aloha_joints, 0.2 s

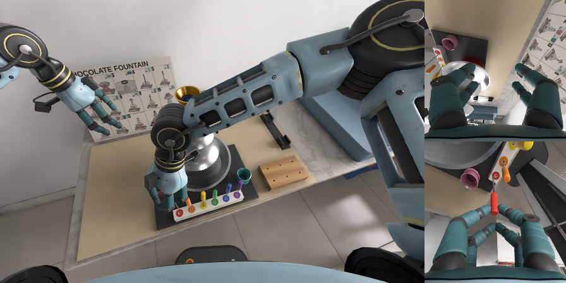R joints 112 4 -111 109 -56 51 44, 264 109 207, -27 24 -93, -71 -70 2, 7, tips 18 -13 130, 19 11 131, -19 6 130, -19 -5 130. L joints 82 68 -70 104 -83 89 61, 483 280 279, 11 -23 -97, 91 42 0, 65, tips 18 40 131, 19 -41 131, -19 -40 131, -19 40 131. Torso joints 728. Base. Head -3 54. Camera 127 -1 639, 59 -3 -81, -5 -100 0
[1.430, 1.182, -1.229, 1.813, -1.446, 1.560, 1.068, 0.58, 0.018, 0.040, 0.131, 0.019, -0.041, 0.131, -0.019, -0.040, 0.131, -0.019, 0.040, 0.131, 1.956, 0.065, -1.932, 1.896, -0.981, 0.887, 0.765, 0.06, 0.018, -0.013, 0.130, 0.019, 0.011, 0.131, -0.019, 0.006, 0.130, -0.019, -0.005, 0.130, 0.728, 0.000, 0.000, 0.000, -0.047, 0.941]

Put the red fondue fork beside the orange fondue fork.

[1.430, 1.182, -1.229, 1.812, -1.446, 1.560, 1.068, 0.58, 0.018, 0.040, 0.131, 0.019, -0.041, 0.131, -0.019, -0.040, 0.131, -0.019, 0.040, 0.131, 1.944, 0.056, -1.950, 1.911, -0.995, 0.857, 0.782, 0.00, 0.018, -0.001, 0.125, 0.019, -0.008, 0.121, -0.019, -0.011, 0.121, -0.019, 0.012, 0.121, 0.728, 0.000, 0.000, 0.000, -0.049, 0.941]
